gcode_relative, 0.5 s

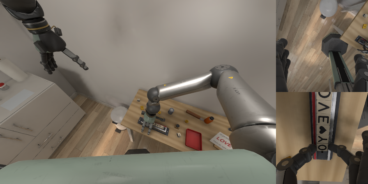R 374 -89 54, 4 2 -100, -94 33 -3, 22, tips 0 -20 145, 23 82 144, 0 19 147, -23 78 145. L 489 301 464, 0 0 -100, 0 -100 0, 126, tips 0 76 145, 23 -74 147, 0 -74 147, -23 -74 147. Base. Camera 130 -2 728, 61 -3 -79, -4 -100 0

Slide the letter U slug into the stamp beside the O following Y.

T1 G91 G1 X62.1 Y17.1 Z18.8 A-0.7 B0.4 C-27.0 S35.7
T1 M100 (thumb) 0.0 -6.4 0.0
T1 M100 (index) 0.0 17.2 -12.1
T1 M100 (middle) 0.0 6.6 0.1
T1 M100 (ring) 0.0 19.3 -12.3
